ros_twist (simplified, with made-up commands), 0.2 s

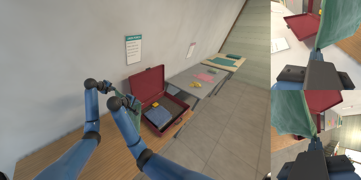R 568 -9 564, 64 -50 -59, 46 -36 81, 6. L 720 183 564, 65 -40 -64, -44 48 -75, 4. Base. Head 0 38. Camera 119 -1 1019, 79 0 -62, 0 -100 0

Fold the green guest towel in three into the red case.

right_twist: {linear: {x: 0.000, y: 0.000, z: 0.000}, angular: {x: 0.00, y: 0.00, z: 0.00}}
right_gripper: {position: 0.006}
left_twist: {linear: {x: 0.000, y: 0.000, z: 0.000}, angular: {x: 0.00, y: 0.00, z: 0.00}}
left_gripper: {position: 0.002}
cmd_vel: {linear: {x: 0.001, y: -0.147}, angular: {z: -0.49}}
head: {pan: 0.00, tilt: 0.00}
